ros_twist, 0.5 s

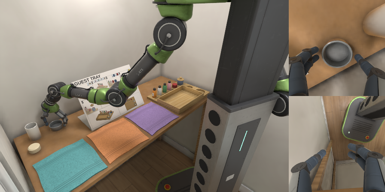R 168 -296 -12, 0 0 -100, -34 94 0, 55, tips 0 -37 146, 12 36 147, -12 36 147. L 440 762 31, 0 0 -100, 35 94 0, 91, tips 0 55 146, 12 -54 147, -12 -53 147. Base. Camera -519 574 677, 81 -32 -50, -38 -93 -2

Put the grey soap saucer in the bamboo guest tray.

right_twist: {linear: {x: 0.000, y: 0.000, z: 0.000}, angular: {x: 0.00, y: 0.00, z: 0.00}}
right_gripper: {position: 0.055}
right_thumb: {thumb_x: 0.000, thumb_y: 0.000, thumb_z: 0.000}
right_index: {index_x: 0.000, index_y: 0.000, index_z: 0.000}
right_middle: {middle_x: 0.000, middle_y: 0.000, middle_z: 0.000}
left_twist: {linear: {x: 0.000, y: 0.000, z: 0.000}, angular: {x: 0.00, y: 0.00, z: 0.00}}
left_gripper: {position: 0.068}
left_thumb: {thumb_x: 0.000, thumb_y: -0.018, thumb_z: 0.000}
left_index: {index_x: 0.000, index_y: 0.028, index_z: 0.000}
left_middle: {middle_x: 0.000, middle_y: 0.024, middle_z: 0.000}
cmd_vel: {linear: {x: 0.000, y: 0.000}, angular: {z: 0.000}}
